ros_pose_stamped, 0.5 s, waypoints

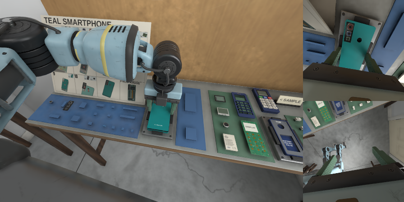R 286 -408 286, 0 0 -100, 0 -100 0, 110. L 494 65 35, 1 1 -100, 10 -99 -1, 72. Base. Head 16 50. Camera 214 21 417, 62 18 -77, 28 -96 0
right_pose: {position: {x: 0.2862, y: -0.4083, z: 0.2858}, orientation: {x: 1.000, y: 0.000, z: 0.000, w: 0.000}}
right_gripper: {position: 0.1100}
left_pose: {position: {x: 0.4942, y: 0.0648, z: 0.0350}, orientation: {x: -0.999, y: -0.052, z: -0.005, w: 0.007}}
left_gripper: {position: 0.0724}
base: {forward: 0.0000, left: 0.0000, turn_left: 0.000}
head: {pan: 0.279, tilt: 0.872}

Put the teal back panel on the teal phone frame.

left_pose: {position: {x: 0.4947, y: 0.0648, z: 0.0330}, orientation: {x: -0.999, y: -0.052, z: -0.006, w: 0.007}}
left_gripper: {position: 0.0774}
